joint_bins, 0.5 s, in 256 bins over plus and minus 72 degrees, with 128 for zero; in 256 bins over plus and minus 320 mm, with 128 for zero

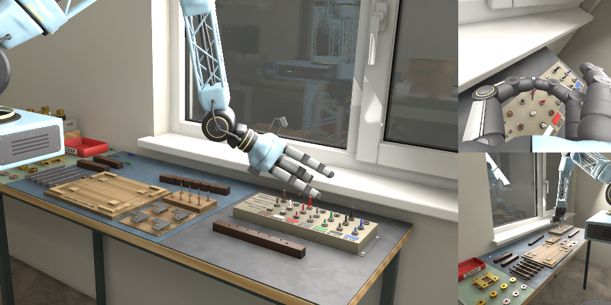R joints 29 49 -2 120 30 -48 68, 648 -475 106, 46 -72 -52, -73 -64 25, 0, tips 0 -14 157, 30 95 176, 0 8 160, -30 95 176. Torso joints 512. Camera -449 -945 509, 80 53 -27, 55 -83 2

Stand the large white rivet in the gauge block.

124 133 130 121 147 123 131 0 128 128 128 128 128 128 128 128 128 128 128 128 128
